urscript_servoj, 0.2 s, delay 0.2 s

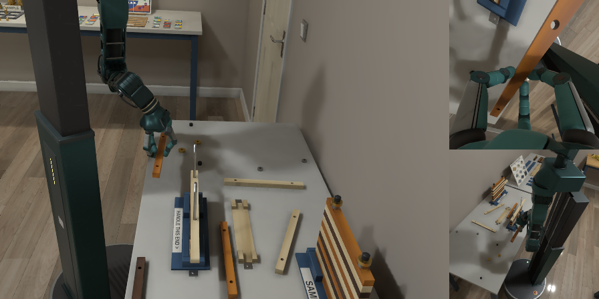R joints 103 -25 133 38 -89 118, 109 -185 143, 2 -1 -100, -81 58 -2, 21, tips 0 -26 152, 13 8 149, -13 8 149. Torso joints 836. Base. Camera -486 -1252 864, 55 67 -50, 79 -61 6
servoj([1.8045, -0.4436, 2.3189, 0.6578, -1.5594, 2.0586])
rq_move(219)
set_thumb([0.000, -0.026, 0.152])
set_index([0.013, 0.008, 0.149])
set_middle([-0.013, 0.008, 0.149])
set_torso([0.836])
set_base([0.000, 0.000, 0.0000])

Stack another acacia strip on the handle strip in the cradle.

servoj([1.8570, -0.0904, 2.3167, 0.7103, -1.8384, 2.2608])
rq_move(245)
set_thumb([0.000, -0.009, 0.145])
set_index([0.003, 0.001, 0.143])
set_middle([-0.002, 0.001, 0.143])
set_base([0.000, 0.000, -0.0002])
